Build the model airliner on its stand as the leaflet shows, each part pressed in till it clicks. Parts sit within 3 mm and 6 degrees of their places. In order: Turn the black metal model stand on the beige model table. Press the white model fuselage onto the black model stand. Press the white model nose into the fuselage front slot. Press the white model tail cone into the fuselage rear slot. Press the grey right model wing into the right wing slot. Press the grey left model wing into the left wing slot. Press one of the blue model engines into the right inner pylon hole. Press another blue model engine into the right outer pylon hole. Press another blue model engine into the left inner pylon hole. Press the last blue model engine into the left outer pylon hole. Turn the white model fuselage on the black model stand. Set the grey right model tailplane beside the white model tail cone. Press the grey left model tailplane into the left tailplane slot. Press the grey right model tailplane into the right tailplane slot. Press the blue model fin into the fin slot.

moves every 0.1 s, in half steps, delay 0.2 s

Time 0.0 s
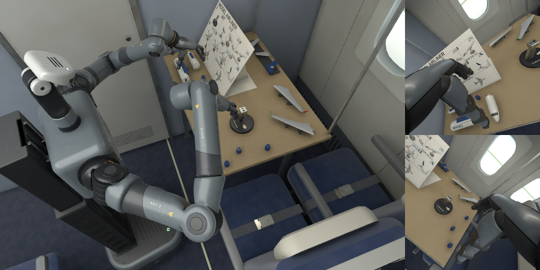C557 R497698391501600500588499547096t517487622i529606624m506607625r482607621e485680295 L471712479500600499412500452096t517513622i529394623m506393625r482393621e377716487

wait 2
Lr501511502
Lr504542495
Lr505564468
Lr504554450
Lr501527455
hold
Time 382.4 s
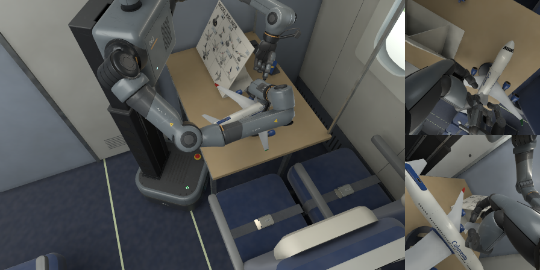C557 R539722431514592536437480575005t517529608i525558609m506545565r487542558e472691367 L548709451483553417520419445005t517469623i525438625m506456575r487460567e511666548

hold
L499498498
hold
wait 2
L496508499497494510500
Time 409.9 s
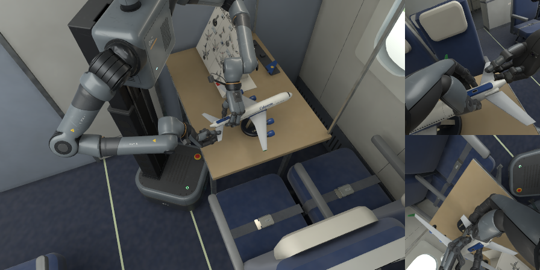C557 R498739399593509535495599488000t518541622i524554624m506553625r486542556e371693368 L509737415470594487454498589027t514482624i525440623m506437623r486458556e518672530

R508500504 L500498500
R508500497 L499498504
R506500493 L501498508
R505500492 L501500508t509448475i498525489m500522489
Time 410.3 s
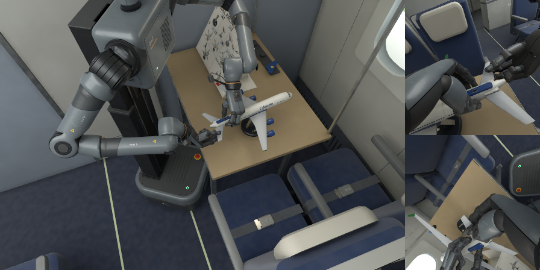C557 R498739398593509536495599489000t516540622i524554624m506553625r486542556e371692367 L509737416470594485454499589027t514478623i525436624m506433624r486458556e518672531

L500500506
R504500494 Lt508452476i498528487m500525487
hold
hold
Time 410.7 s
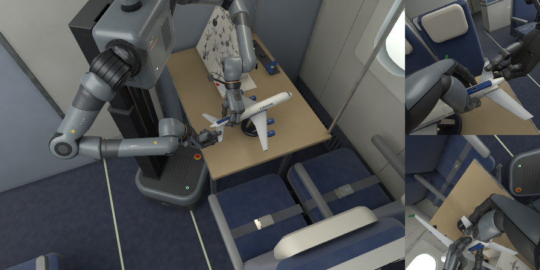C557 R498739398593509536494599490000t516540622i524554624m506553625r486542556e372692366 L509737416471594484454501589027t515476623i525434625m506431624r486458556e518672532

L498500507
Rt507536480i498481491m500481489 Lt505462485i498522492m500520491
Rt502513495i499493497m500493496 Lt501486497i499508498m500507498
Rt500499500i500501500m500501500 Lt500501500i500499500m500501500
Rt500499500 Lt500502500m500499500
Rt500499500i500502500m500502500 Lt500502500i500499500m500499500
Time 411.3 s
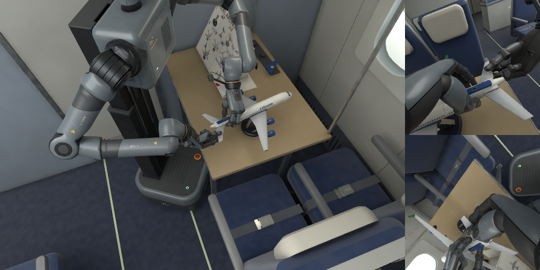C557 R498739397593509536494599490000t516539623i524554624m506553625r486542556e372692366 L509737416471594484454501589029t515476623i525432625m506430625r486458556e518672532

Rt500499500i500502500m500502500 Lt500502500i500499500
Rt501496500i501506500m500507500r500499502 Lt500506500i500496500m500497500r500501502
Rt501492500i501507500m500509499r500499505 Lt501509500i501490499m500490499r500501505
Rt501493500m500507499r500499505 Li501488499m500488499r500500506
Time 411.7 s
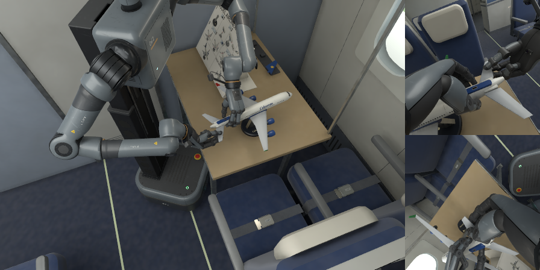C557 R499739397593509536495599489005t516536623i524558624m506557625r486542557e372692366 L509737417470594484454501589035t515480623i526428625m506427625r487458557e517672532

Rt500497500m500503500r500499505 Lt501505500i501493499m500491499r500501506
Rr500499505 Lt501501500i500499500m500499500r500501505
Rr500499505 Lm500504500r500501504
R497500499 L500496500
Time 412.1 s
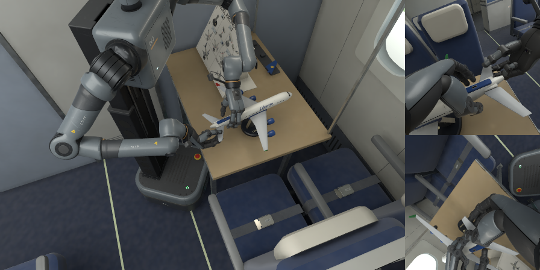C557 R499739397593509536495599489017t517530623i525564624m506564625r487541563e372692366 L509737417470594484454500589053t516487623i527419624m506416624r487459564e517672532

R485500495 L503482501
R471500491 L505464502r500500501
R464500490 L508454504
R462500488 L510448505t500503500i500497500m500497500
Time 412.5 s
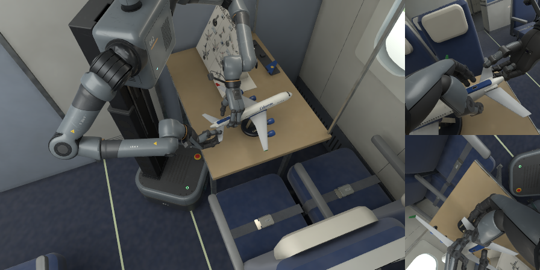C557 R496739396593509536494599489016t516531623i525564624m506563625r487540566e370689365 L509733417470594484454500589050t516487623i527420624m506420624r487459566e518670533

R464500490 L521448518506494500500t500509500i501491500m500491500
R471500491 L533448533513486502500t500514500i501486500m500486500
L547448547518482504500t500517500i502483500m500483500
R496500499 L559450557521480505500t500514500i501487500m500487500
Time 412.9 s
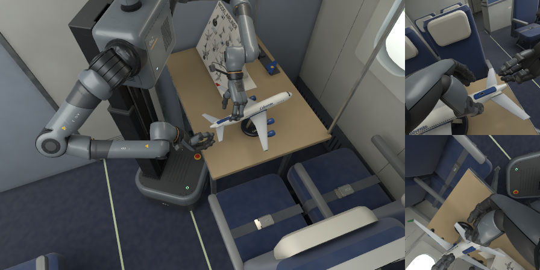C557 R489739394593509536495599489016t516531623i525564624m506563625r487540566e365680362 L513723420471595486451498587060t516491623i527415625m506415624r487460567e519662536

L566458565524474506500
L570468570524466508500
L574482575526458507500
L575496577526454507500
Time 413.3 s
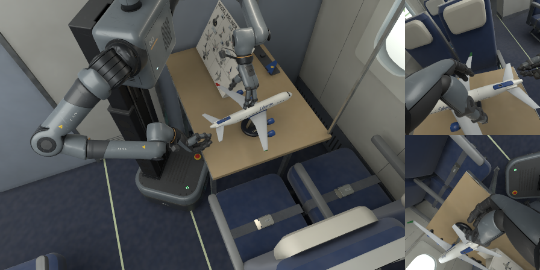C557 R488739394593509536495599489016t516531623i525564624m506563625r487540566e365679362 L527713435468595496434480573092t516508623i529399625m506400624r487460567e517652543

L573510578524454508500
L572522580524452508500
L571528578525452506500
L569532577525454504500
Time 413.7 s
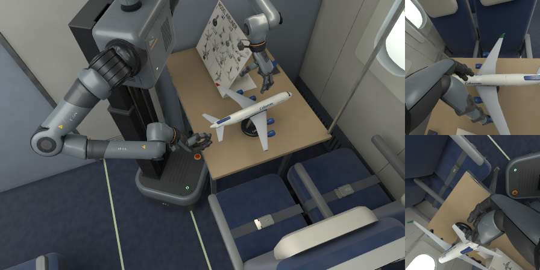C557 R488739394593509536495599489016t516531623i525564624m506563625r487540566e365679362 L540713450463593500417467546092t516508623i529399625m506399624r487460567e515647547

L565536578526456501500
L563540579525458499500
L561542578525462497500
L559544579524464495500
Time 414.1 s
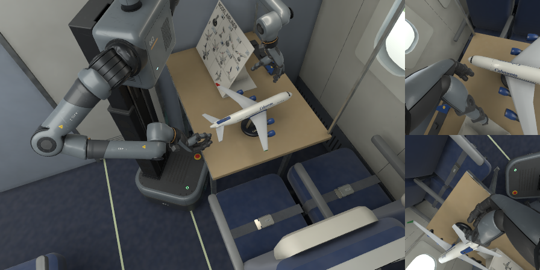C557 R488739394593509536495599489016t516531623i525564624m506563625r487540566e365679362 L555720468459591504409459508092t516508623i529399625m506399624r487460567e515647547

L556544582523464494500
L551546581521466492500
L547546583519468489500
R500500500 L544548584519470487500
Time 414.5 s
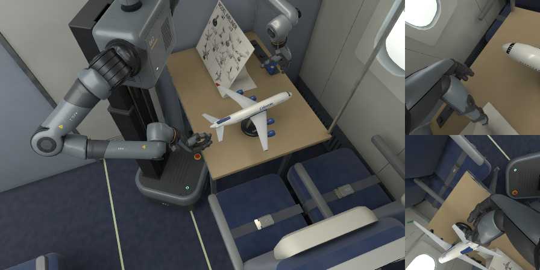C557 R488739394593509536495599489016t516531623i525564624m506563625r487540566e365679362 L568731488460591508411463473092t516508623i529399625m506399624r487460567e515650546

L536548587517474483500
L529550590514478480500
L518548589508482476500
L505550590505488473500
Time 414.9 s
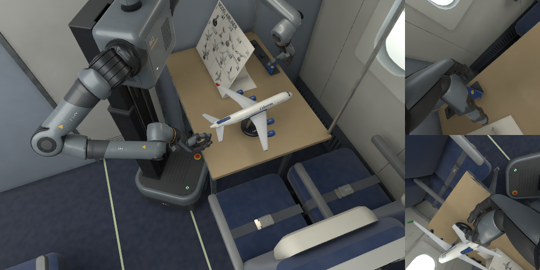C557 R488739393593509536495599489016t516531623i525564624m506563625r487540566e365679362 L576740504467594512415476453092t516508623i529399625m506399624r487460567e514652547

L494544581500492472500
L486540571497494475500
L488534554498494482500
L492528535499494485500
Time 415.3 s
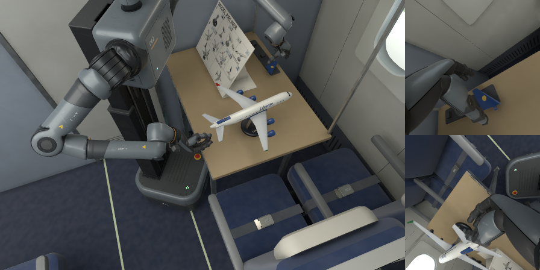C557 R488739394593509536495599489016t516531623i525564624m506563625r487540566e365679361 L577750523484598512417493445092t516508623i529399625m506399624r487459567e508653555

L495516517
hold
hold
hold
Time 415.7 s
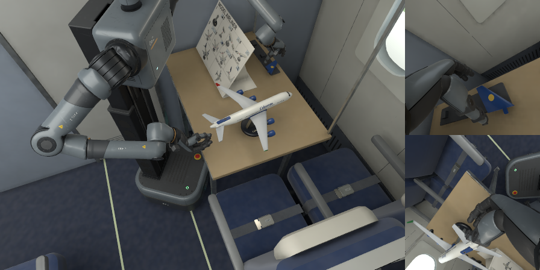C557 R488739394593509536495599489016t516531623i525564624m506563625r487540566e365679361 L576755529492599511419500442092t516508623i529399625m506399624r487459567e506653556

hold
hold
R499502498
hold
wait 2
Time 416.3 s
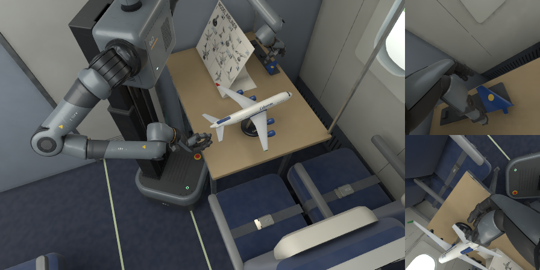C557 R488739393593509536495599489016t516531623i525564624m506563625r487540566e365679361 L576755529492599511419500442092t516508623i529399625m506399624r487459567e506653556

L497518497
L496538495502498499500
L496544495e516522479
L498538494e513516483
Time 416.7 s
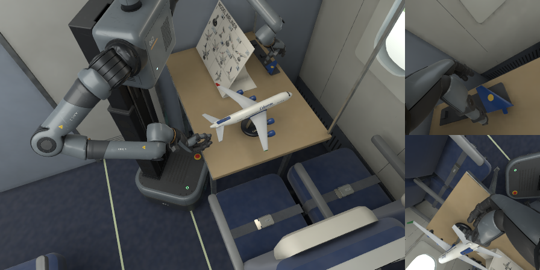C557 R488739393593509536495599489016t516531623i525564624m506563625r487540566e365679361 L575759529492599512419501442092t516508623i529399625m506399624r487460567e507656555

L499530496e505520490
L497524499e504514492
L498514501e502508495
hold
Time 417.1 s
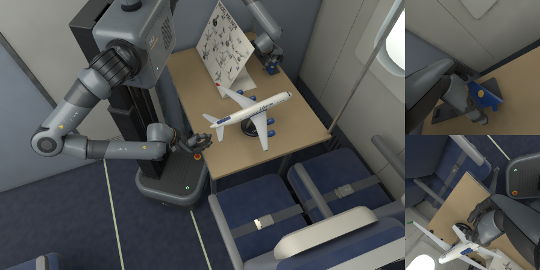C557 R488739393593509536495599489016t516531623i525564624m506563625r487540566e365679361 L575766528492599512419501441092t516508623i529399625m506399624r487459567e509659552

hold
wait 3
Lt500493500i499506500m500506500
Lt500488500i499512500m500512500
L502500499t500488500i499512500m500512500
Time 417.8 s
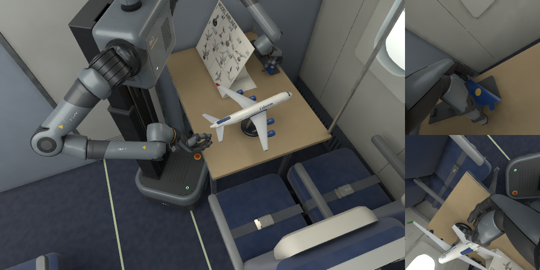C557 R488739393593509536495599489016t516531623i525564624m506563625r487540566e365679361 L575767528492599512419501441092t516508623i529399625m506399624r487459567e509660552

Lt500496500i500501500m500502500r500500499
Lt500494500i500502500m500503500r500500497
hold
L500494500t500493500i500504500m500505500r500500497
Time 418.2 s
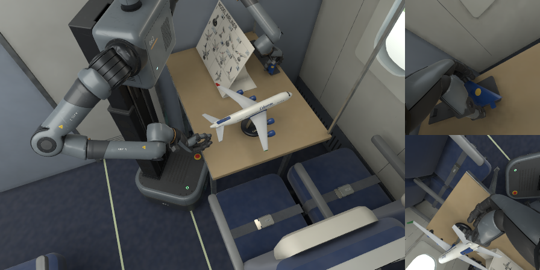C557 R488739393593509536495599489016t516531623i525564624m506563625r487540566e365679361 L575767528492599512419501441072t517498624i528409625m506408624r487459566e509660552

L500484500t500494500i500503500m500506500r500500497
L501472502t500494500i500503500r500500497
L500464500m500507500r500500497
L500470500t500494500r500500497
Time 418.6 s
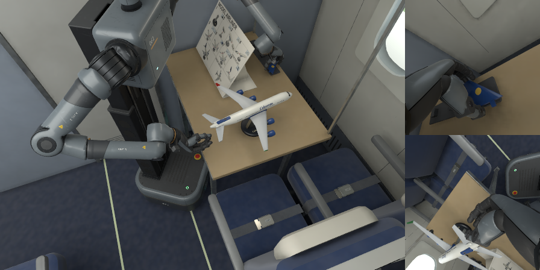C557 R488739393593509536495599489016t516531623i525564624m506563625r487540566e365679361 L575765528492599512419501441067t517495623i527413625m506409625r487459562e508658553

L500484500r500499498
Lt500495500m500505499
Lt500497500i500499500
Lm500504500r500500501
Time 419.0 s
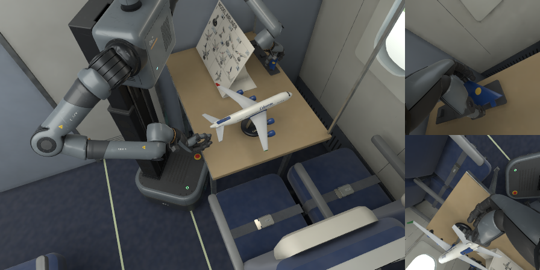C557 R488739393593509536495599489016t516531623i525564624m506563625r487540566e365679361 L575759528493599512419501441066t517495623i527414625m506409625r487459559e508656554

Lt500498500r500500502
Lt500496500m500505500r500500503
Lt500493501i500501500m500506500r500500501
Lr500500499
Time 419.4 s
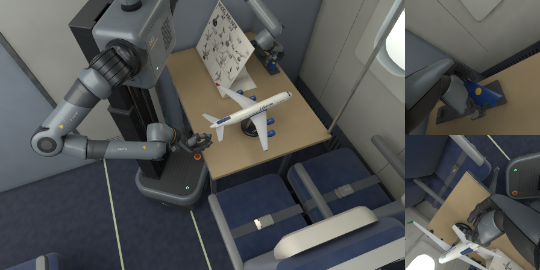C557 R488739393593509536495599489016t516531623i525564624m506563625r487540566e365679361 L575760528492599512419501441068t517496623i527413625m506409625r487459561e508656554

Lt500492500i500502500m500507499r500500498
Lr500499498
Lr500499498
hold
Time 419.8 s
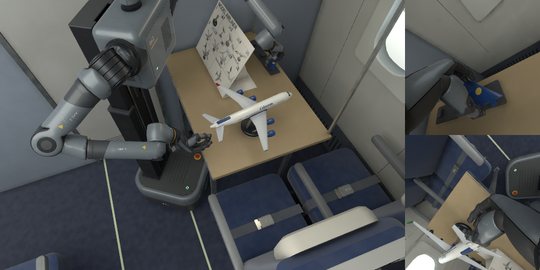C557 R488739393593509536495599489016t516531623i525564624m506563625r487540566e365679361 L575760528492599512419501441066t517494624i527415625m506409625r487459560e508656554

R499500496501498502500t500498501i500501500m500501500 L499498498499502503500
R496500484502490510500 L499486485496508508500
R494500466502482518500 L502472470493516515500
R492498443502476529500 L502460448489520523500
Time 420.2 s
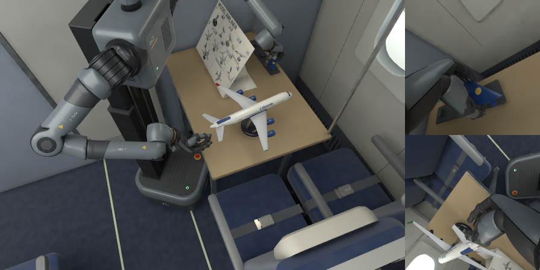C557 R487739392591511539492599489018t516529624i525564624m506564625r487540566e367676357 L575759527490599511418498443065t517494623i527415625m506409624r487458558e508655554

R493494424503470537500 L502452431489522528500
R503476427506466540500 L499450417490522525500
R517454443512464538500 L494452408489524521500
R535430479514464527500 L486454403489524517500
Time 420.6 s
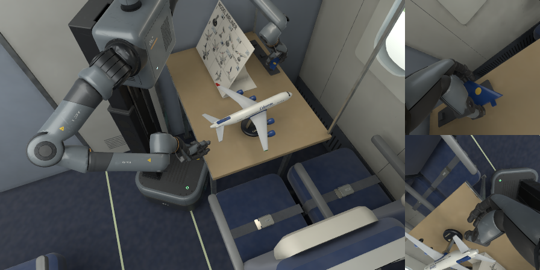C557 R486738379576532557469594488019t516529624i525565625m506564625r487540566e382657338 L574749512474596506412479458065t517494623i527415625m506409624r487458558e510652553

R547418517514464514500 L477456402490526512500
R553422547513466506500 L470456400489530510500
R553434564511466502500 L462458403488532509500
R550446578510464498500 L452454411486538509500
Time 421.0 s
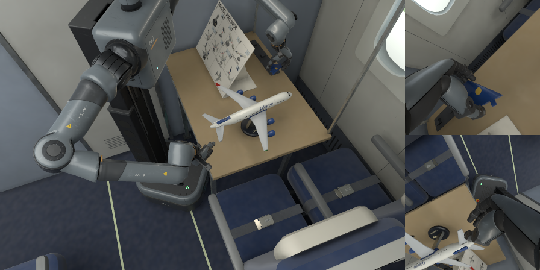C557 R494722381553535577460591487019t516529624i525565625m506564625r487540566e396655331 L570739491465594505408467479065t517494623i527415625m506409624r487458558e513650548

R549454587509462497500 L439452422484544510500
R549468593509458497500 L426448438480546509500
R548480597510454498500 L414448453477548508500
R552492600510452498500 L407454462477544500500
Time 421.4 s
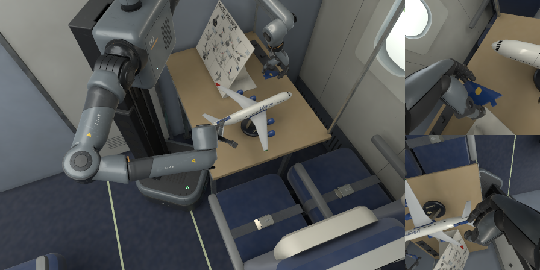C557 R503713396533529590463592484019t516529624i525565625m506564625r487540566e416669329 L559730475462592506408461507065t517494623i527415625m506409624r487458558e513648549

R554502600510452498500 L403460463475536490500
R555514597510452498500 L406472458476524481500t499493500
R557524592509456497500 L417482454480512475500
R556528584511460496500 L437486457485506478500
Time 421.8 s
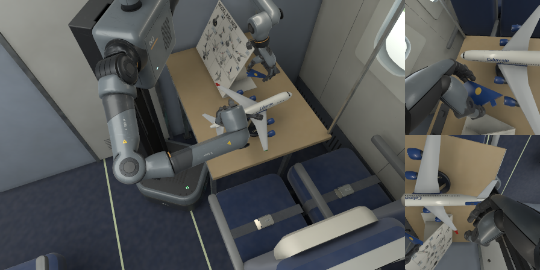C557 R512712418499522598471593479019t516529624i525565625m506564625r487540566e445683339 L540721466467594501414469540065t517494623i527415625m506409624r487458558e506644557

R550528573509464497500 L458488466489504483500
R538520556508472499500 L478492480495504491500
R526512542504480501500
R513506523502490499500
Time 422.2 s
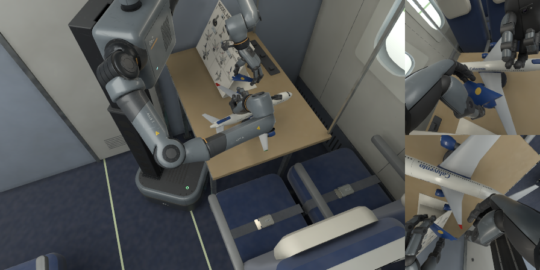C557 R523718437467514594479595479019t516529624i525565625m506564625r487540566e466687354 L528718457482598494413487547065t516494623i527415625m506409624r487458558e505643557

hold
hold
hold
R499500498500500500500
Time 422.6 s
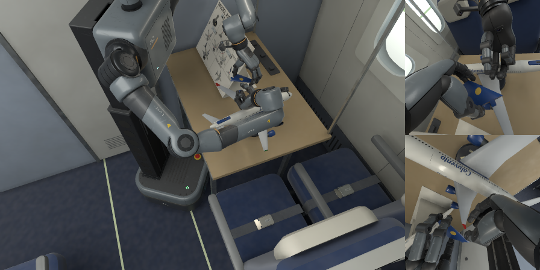C557 R525718440463513592480596479019t516529624i525565625m506564625r487540566e469687358 L528718457482598494413487547065t516494623i527415625m506409624r487458558e506643557

hold
R501500502 L501502504
L501502504
L501500502
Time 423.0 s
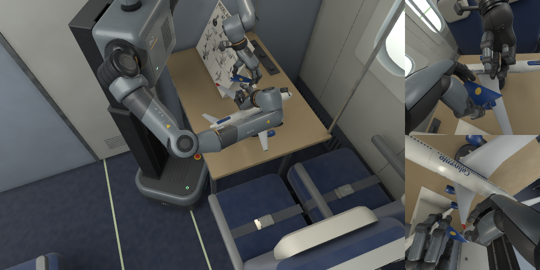C557 R525719439463513592480596479019t516529624i525565625m506564625r487540566e469687357 L528719457482598494413487547065t516494623i527415625m506409624r487458558e505643557

hold
hold
R501496515499500498500t500499500i500502500m500502500
R500494530500500494500
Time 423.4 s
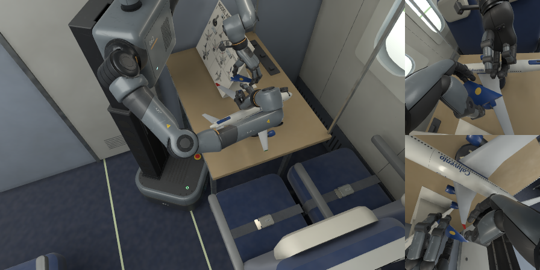C557 R524718439463513592480596479019t516529624i525565625m506564625r487540566e469687357 L528719457482598494413487547065t516494623i527415625m506409624r487458558e505643557

R497494533
R492496531499500498500
R491498527
R492500524
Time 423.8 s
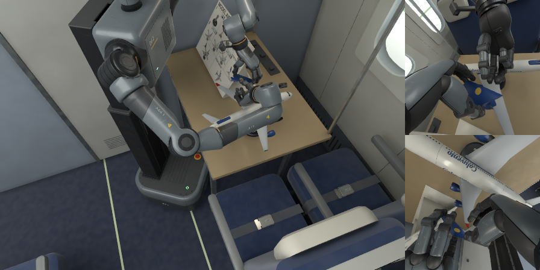C557 R524718445463514592483596478022t516528624i525566625m506566625r487540566e470687359 L529719457482598494413487547065t516494623i527415625m506409624r487458558e505643557

R491500522
R493498522
R494500513
R498500505
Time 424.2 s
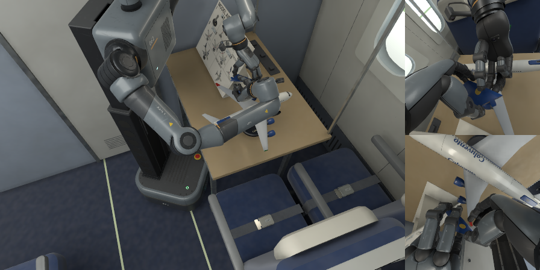C557 R522718450463514592483596478022t516528624i525566625m506566625r487540566e471688361 L529719457482598494413487547065t516494623i527415625m506409624r487458558e505643557

hold
hold
hold
hold
R502498499t501507500i500495500m500494500
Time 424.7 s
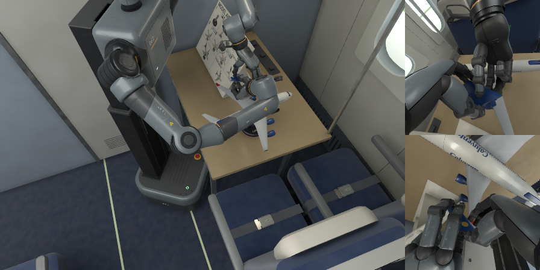C557 R522718451463514592483596478022t516528624i525566625m506566625r487540566e471688361 L529719457482598494413487547065t516494623i527415625m506409624r487458558e505643557

R502496499
Rm500494500
Rt500506500i500495500m500494500
Rt500505500i500495500m500494500
Rt500506500i500495500m500494500
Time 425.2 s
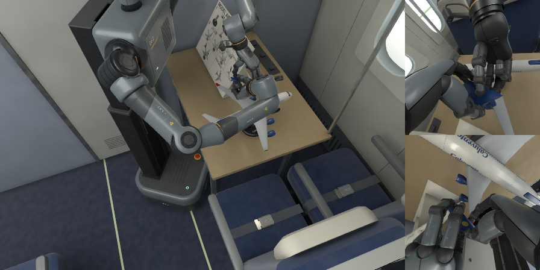C557 R522717451463514592483596478009t517535624i525561625m506559625r487540566e471688361 L529719457482598494413487547065t516494623i527415625m506409624r487458558e505643557

Rt500506500i500495500m500494500
Rt500501499i500495500m500499499
Rt500506498i500498499m500497498
Rt501514495i500496498m500494496r500500498
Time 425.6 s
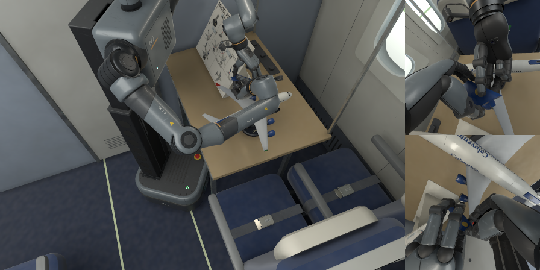C557 R522717451463514592483596478002t517538625i524557625m506555626r487540566e471688361 L529719457482598494413487547066t516494623i527415625m506409624r487458558e505643557

Rt502521493i499493497m500491496r500500497
Rt502522492i499491497m500490495
Rr500500497
Rt503520492i499491496r500500497
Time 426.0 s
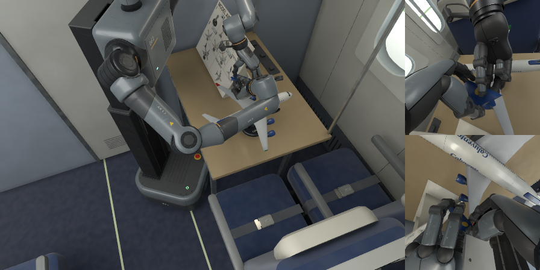C557 R522717451463514592483596478000t517540624i524556625m506555625r487540564e471688361 L529719457482598494413487547066t516494623i527415625m506409624r487458558e505643557

Rm500489495 Lt500495500m500505500
Rr500500497 Lt500498500m500502500
Lt500501500i500499500m500499500
Lt500501500i500498500m500499500
Rr500501498 Lt500502500i500497500m500498500
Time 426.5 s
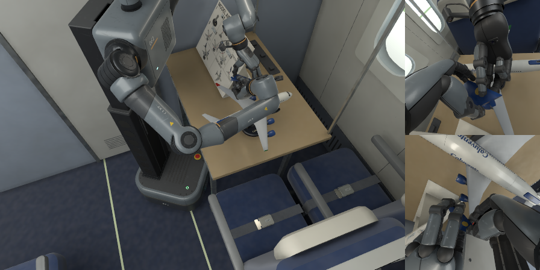C557 R522717451463514592483596478000t517540624i524556624m506555625r487540560e471688361 L529719457482598494413487547067t516495623i527415625m506408624r487458558e505643557

Lt500503500i500497500m500498500
Lt500506500i501493500m500494500r500501501
Rr500501499 Lt500509500i501488500m500491500r500501504
Li501490500m500494500r500501505
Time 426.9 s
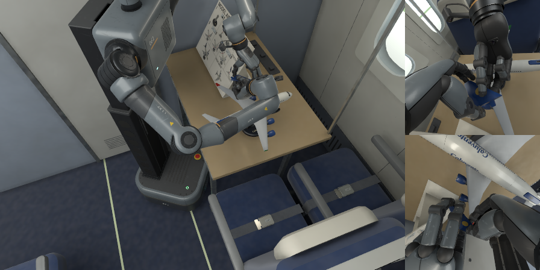C557 R522717451463514592483596478000t517540624i524557624m506555625r487541558e471688361 L529719457482598494413487547074t516498623i527411625m506405625r487458558e505643557

Lt501504500m500498500r500501506
Rr500501499 L500498500m500502500r500501505
L506482504
L513464506m500501500
